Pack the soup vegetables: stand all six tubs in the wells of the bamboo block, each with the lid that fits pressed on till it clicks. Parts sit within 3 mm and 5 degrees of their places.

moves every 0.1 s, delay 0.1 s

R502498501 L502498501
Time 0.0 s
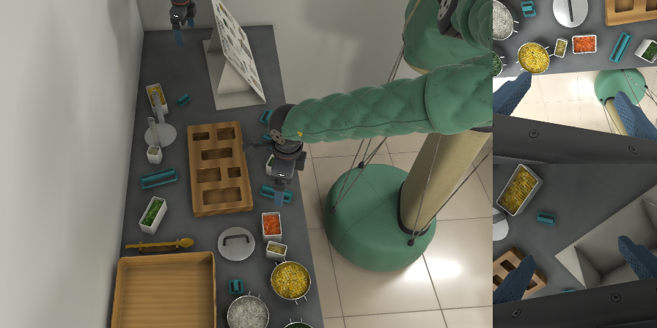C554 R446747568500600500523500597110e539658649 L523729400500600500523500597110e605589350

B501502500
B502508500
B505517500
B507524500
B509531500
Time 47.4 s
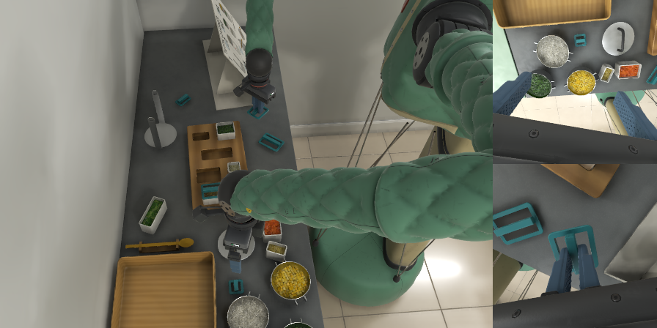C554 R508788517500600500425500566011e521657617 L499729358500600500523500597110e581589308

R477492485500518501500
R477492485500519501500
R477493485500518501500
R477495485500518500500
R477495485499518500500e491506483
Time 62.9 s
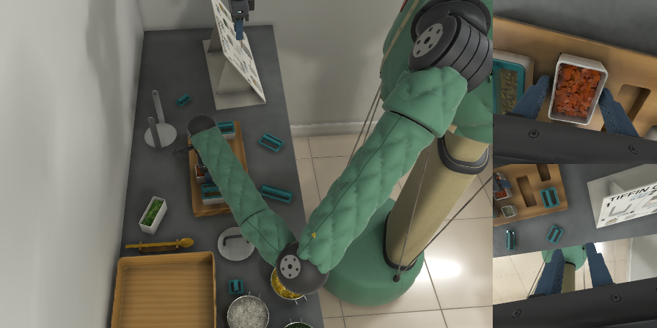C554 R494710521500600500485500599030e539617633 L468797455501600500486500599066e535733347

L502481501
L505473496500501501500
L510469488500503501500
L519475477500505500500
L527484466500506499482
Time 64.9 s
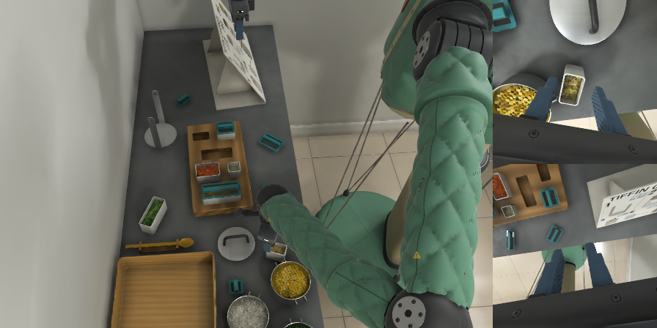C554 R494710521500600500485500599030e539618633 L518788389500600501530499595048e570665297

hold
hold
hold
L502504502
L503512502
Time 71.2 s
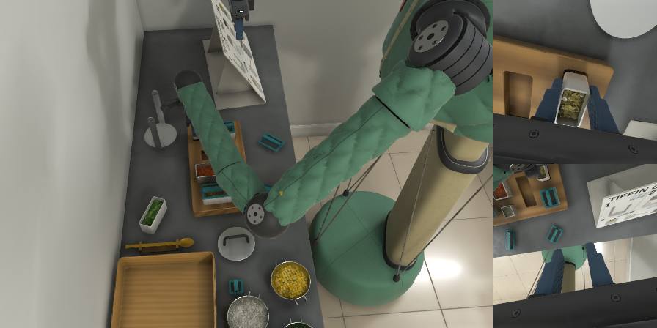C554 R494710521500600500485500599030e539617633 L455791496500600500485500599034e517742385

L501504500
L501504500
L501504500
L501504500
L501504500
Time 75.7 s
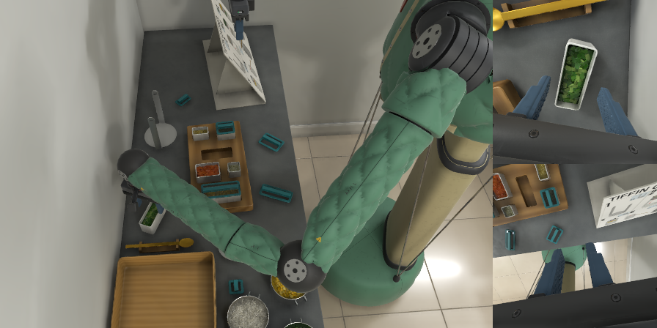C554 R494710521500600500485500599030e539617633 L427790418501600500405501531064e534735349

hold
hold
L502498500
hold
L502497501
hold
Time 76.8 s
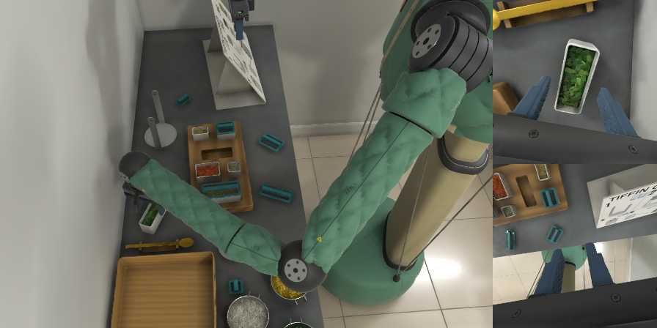C554 R494710521500600500485500599030e539617633 L428793418501600500405501532064e535736350

L502515500
L502510500
L502504501
L502501501
hold
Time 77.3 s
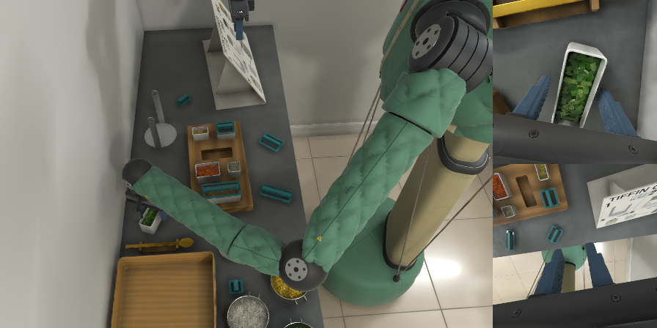C554 R494710521500600500485500599030e539617633 L428800418501600500405501531064e536738351

L501498501500500501472
hold
L501498500500500500500
hold
hold
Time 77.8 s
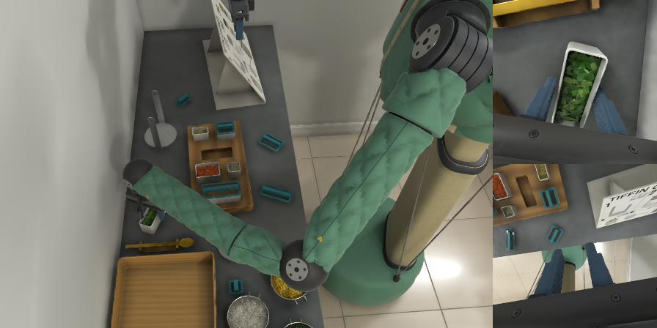C554 R494710521500600500485500599030e539617633 L428800418500600500405500531042e536738351

hold
L501496501500500500493
L502488502500501500500
L503477504500502500500
L509467511500505500500
L516461519500510500500
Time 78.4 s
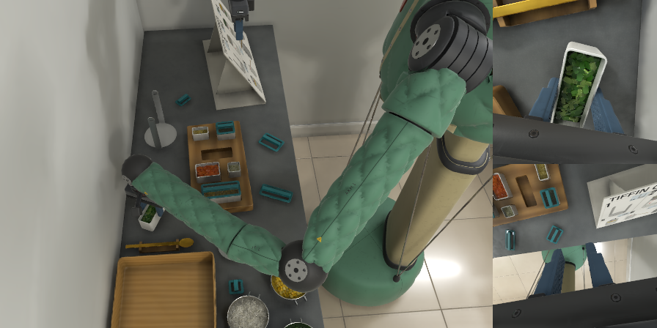C554 R494710521500600500485500599030e539617633 L429795419500600500406500533042e536737350

L522465527500514500500e492493500
L526473532500517500500e492496503
L528482534500518500500e493500506
L528487535500519500500e493502509
L527490535500518499500e493503511
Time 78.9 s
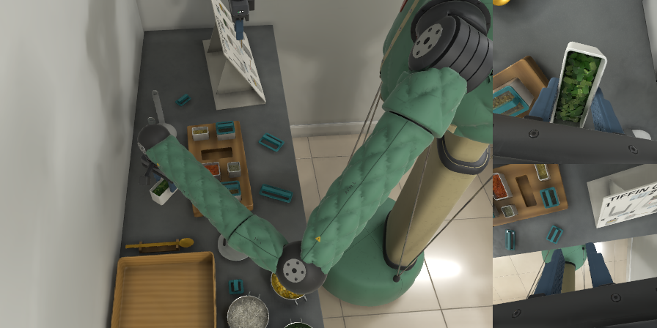C554 R494710521500600500485500599030e539617633 L441781434500600500419500558042e534734348

L527492534500518499500
L528494534500518500500
L528494535500518500500
L527494534500518500500
L527495534501518500500
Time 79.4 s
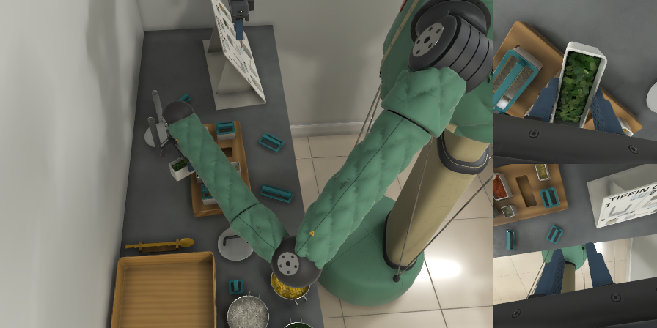C554 R494710521500600500485500599030e539617633 L455778452500600500443500582042e532735352

L528498535501518500500
L528500534500518500500
L528504534500518500500
L526509533500517499500e491507519
L521516526500514500500
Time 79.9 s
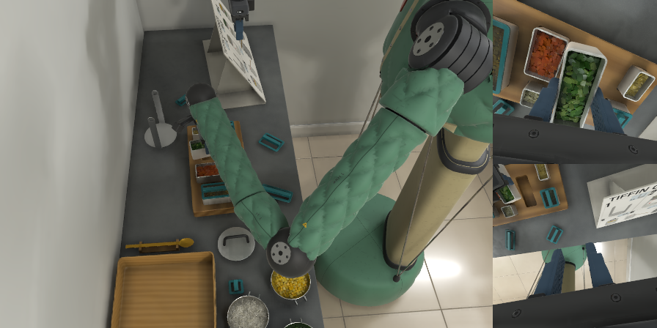C554 R494710521500600500485500599030e539617633 L469779470500600500473500596042e530739359

L515521519500510500500
L510521511
L504516504500502500500
L501508500
hold
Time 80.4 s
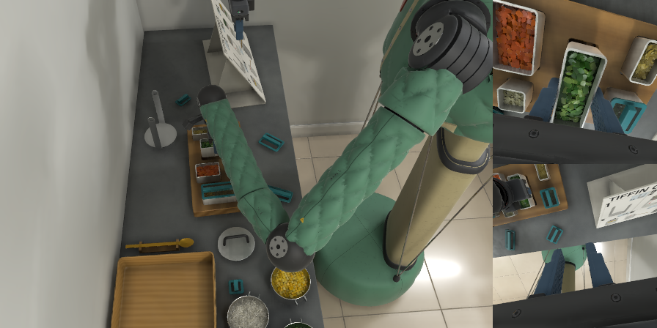C554 R494710521500600500485500599030e538617633 L475790477500600500485500599042e530742364

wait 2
L501499501
L501501501
L501502501
L501503500
L501504500
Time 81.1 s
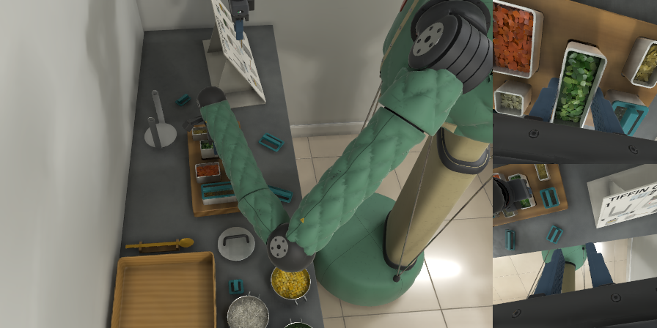C554 R494710521500600500485500599030e539617633 L474791477500600500485500599042e530743364

L501504501
L501503501
L501504501
L501504500
L501504500
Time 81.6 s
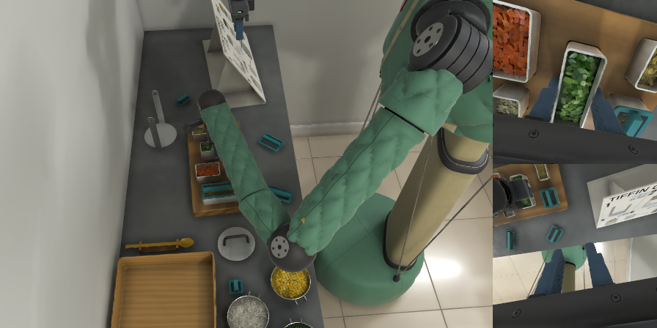C554 R494710521500600500485500599030e539617633 L474794477500600500485500599042e531743364

L501504500
L501504501
L501503501
L501501501
L501500500
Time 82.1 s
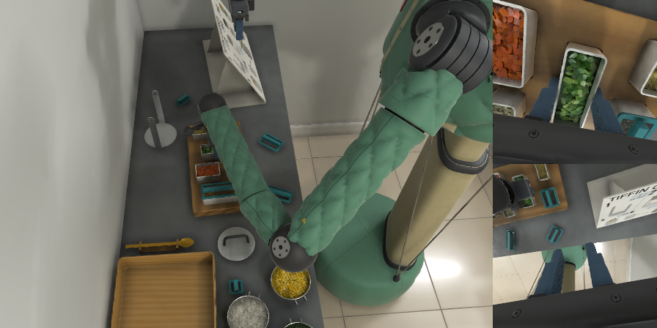C554 R494710521500600500485500599030e539617633 L474797477500600500485500599042e532744365

hold
hold
L501498500
hold
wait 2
L501499501500500500512
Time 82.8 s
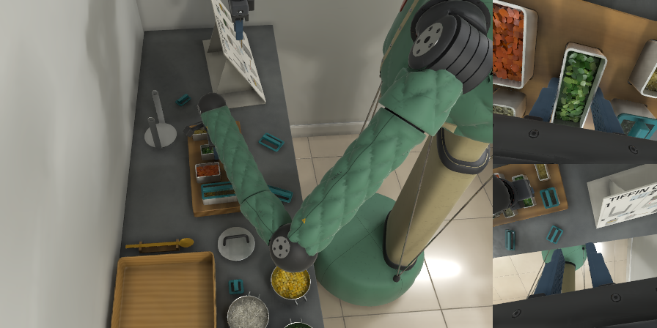C554 R494710521500600500485500599030e538617633 L474797477500600500485500599042e532744364

hold
hold
hold
L501496500
L502488500
L503479499
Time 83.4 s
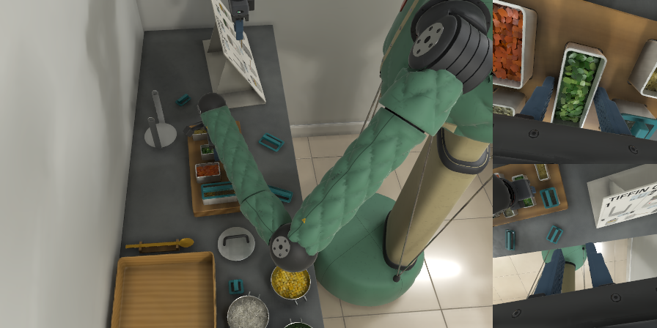C554 R494710521500600500485500599030e538617633 L474797477501600500485500599054e532744365

L506474496500501500500
L513474492500503500500
L524480484500506500500
L534489477500509500480
L539499473500511500500
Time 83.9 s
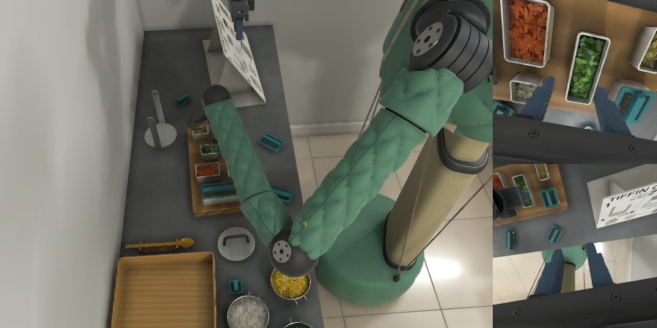C554 R494710521500600500485500599030e538617633 L480786473500600500490500600054e532741359

L541504471500511500500
L543507470500511500500e520484465
L542507471500511500500
L542508471499511499500
L542508471499511499500
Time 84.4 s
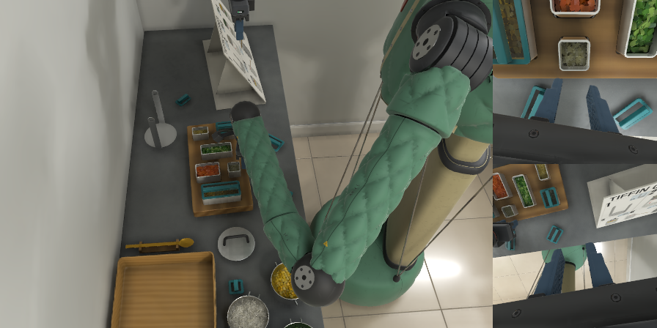C554 R494710521500600500485500599030e539617633 L501788458500600501510499599034e544733339

L540508473500511500500
L537509474500510500500
L531509479500508500500
L523510485500506500500
L513511493
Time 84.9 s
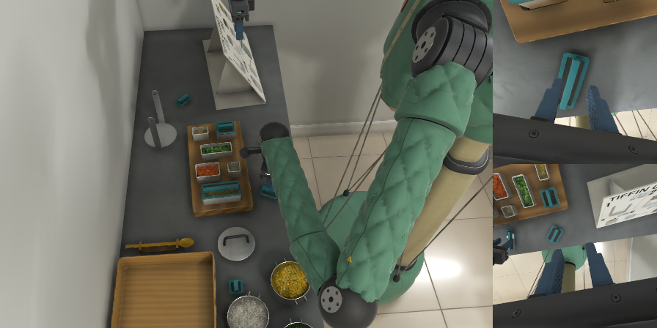C554 R494710521500600500485500599030e539618633 L521793443500600500529500596034e555722323

L505511498
L502507500
L501501501500501500500
hold
hold
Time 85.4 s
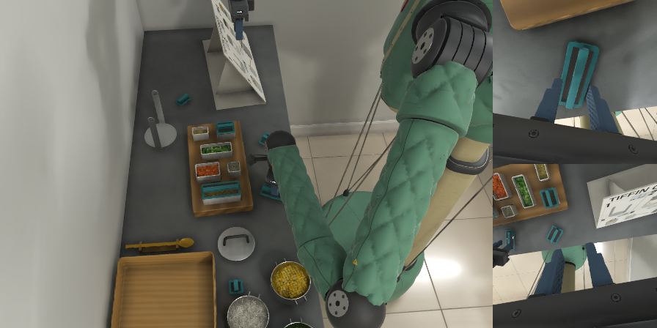C554 R494710521500600500485500599030e539618633 L524798441500600500532500595034e558722322

hold
hold
L500499501
hold
hold
hold
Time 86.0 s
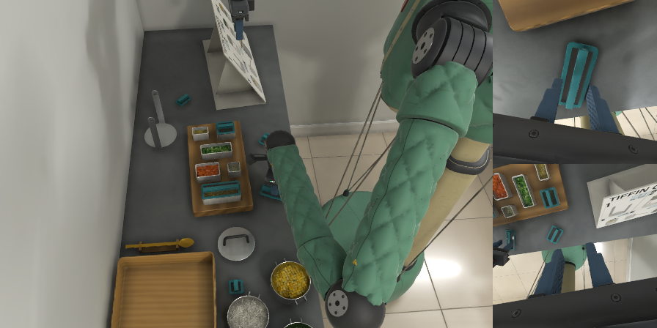C554 R494710521500600500485500599030e539618633 L524798441500600500532500595034e558722322

L502507501
L502514502
L502516502500499500500
L501513501
L502507500
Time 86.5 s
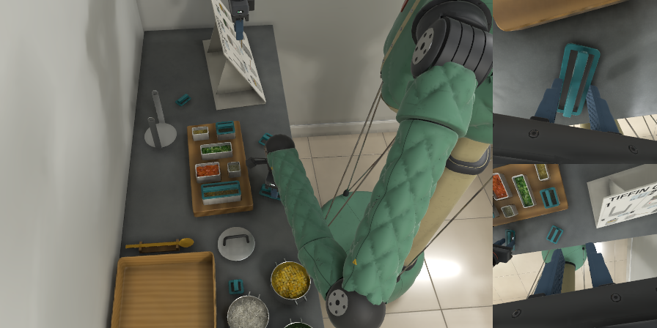C554 R494710521500600500485500599030e539618633 L524803442500600500531499595034e559724323

hold
L501499500
L501499500500500500466
hold
hold
hold
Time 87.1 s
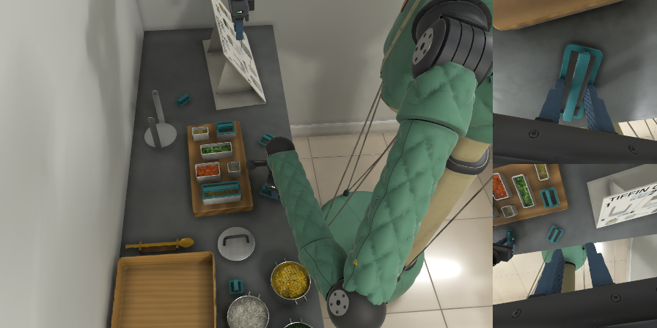C554 R494710521500600500485500599030e539618633 L524805442500600501531499595017e559725323

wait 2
L501497501
L500487502
L497476503499499500500e489494502
L488466509499497500500
L478460517500494500500
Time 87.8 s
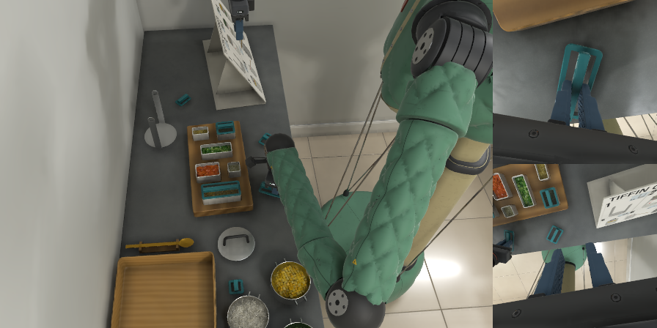C554 R494710521500600500485500599030e539618633 L523800442500600500531500595011e558723323

L470465524500492500500
L463472529500490500500
L459481531500489500500
L457486532500488500500
L457490532500488501500
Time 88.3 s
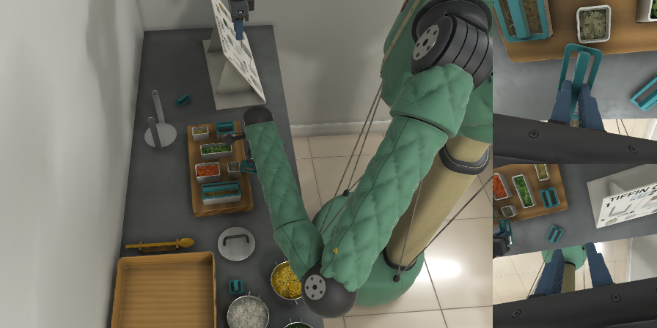C554 R494710521500600500485500599030e538617633 L506784455501600500515499599011e546730335

L457492532500488501500
L457495533500488501500e470516544
L458497532500488501500e472513543
L464502528500490501500
L473506520500492500500
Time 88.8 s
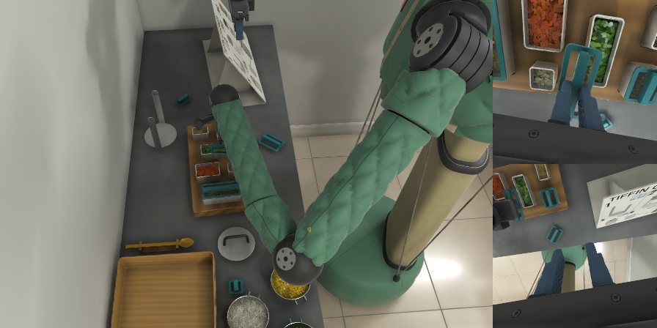C554 R494710521500600500485500599030e539617633 L482782472501600500493500600011e532739357

L485511512
L495512505
L501508501500500501500
hold
L501499500
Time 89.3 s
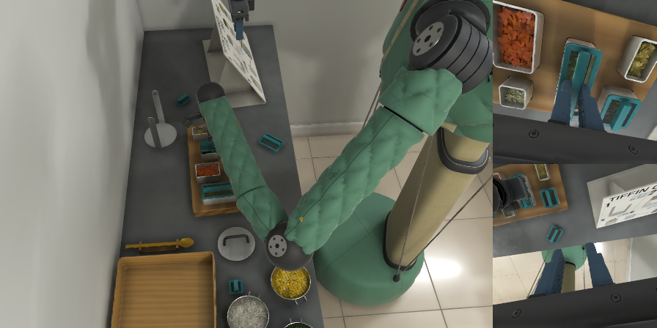C554 R494710521500600500485500599030e539617633 L474787478501600500486500599011e529742364

hold
hold
hold
L501499499
L501500498
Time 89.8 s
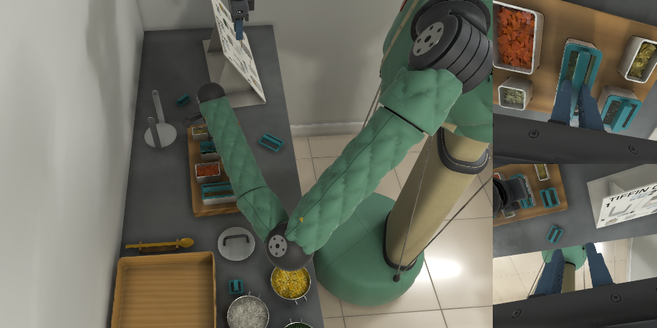C554 R494710521500600500485500599030e539617633 L474787478501600500486500599011e529742364

L501502498
L501504500
L501505500
L501504501
L501504501
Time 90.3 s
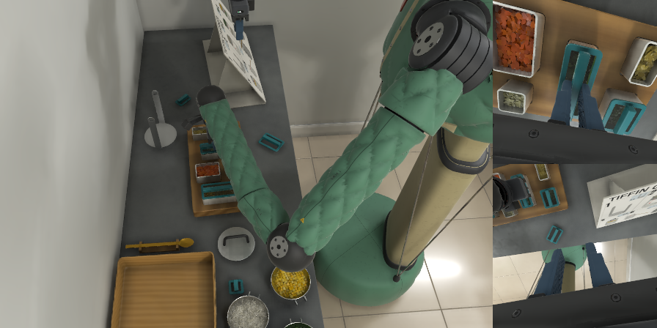C554 R494710521500600500485500599030e538617633 L474789477500600500486500599011e530742364

L502504501
L502505500
L502508500
L502510500
L501511500
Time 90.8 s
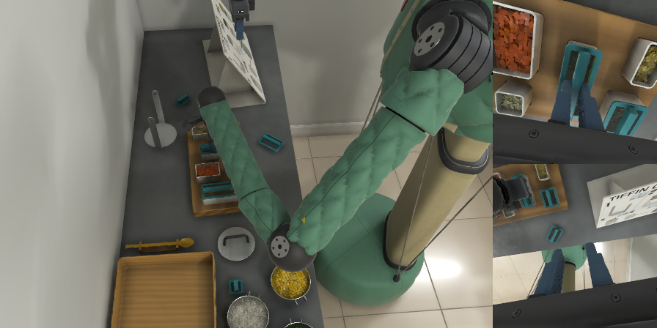C554 R494710521500600500485500599030e538617633 L474790477500600500486500599011e530743364

L501499500
hold
hold
hold
hold
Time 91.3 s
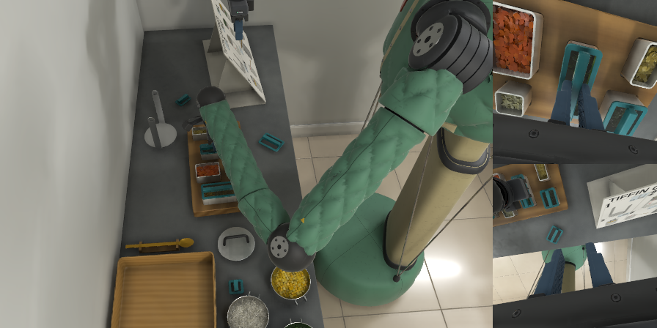C554 R494710521500600500485500599030e538618633 L474790477500600500486500599011e530743364

hold
L502498500
hold
hold
hold
L501498501500500500519
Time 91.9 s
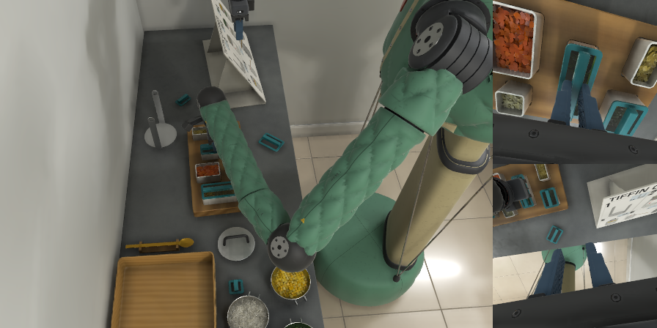C554 R494710521500600500485500599030e538617633 L474790477500600500486500599011e530743364

hold
hold
hold
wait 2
L502496500
L504488501500501500500
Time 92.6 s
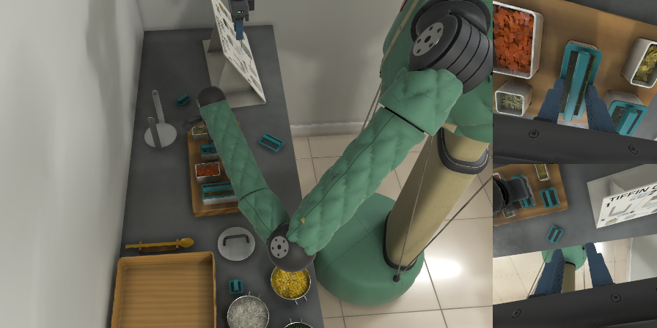C554 R494710521500600500485500599030e538617633 L474790477500600500486500599030e530743364

L510482504500504500500
L521482508500509500500
L531487512500514500504
L537494515500516500500
L541500516500517500500
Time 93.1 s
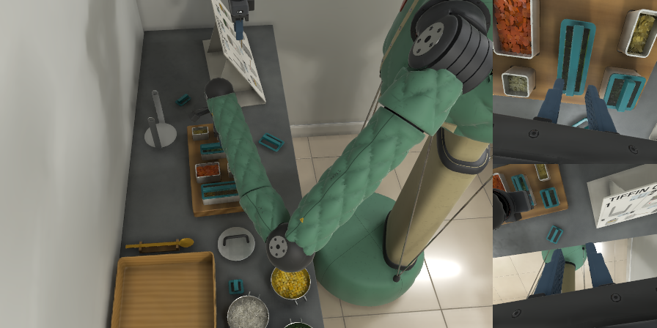C554 R494710521500600500485500599030e539617633 L482783480500600500498500600030e530742364

L542504516500518500500
L541507516500518500500
L541509516500518500500
L542510516500518500500e499505510
L541511515500518500500
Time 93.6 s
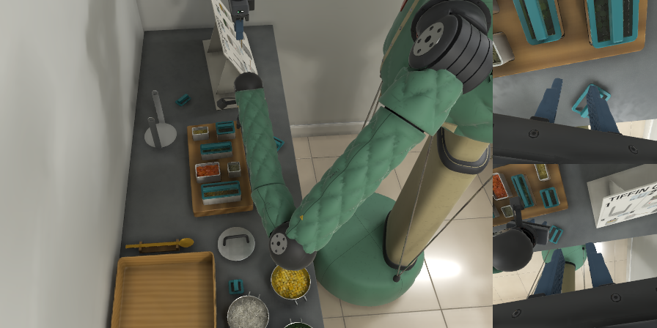C554 R494710521500600500485500599030e538617633 L503786488500600500530500595034e531745366

L536512513500516500500
L531514512500513500500
L524515509500510500500
L513515505
L504512501500502499500
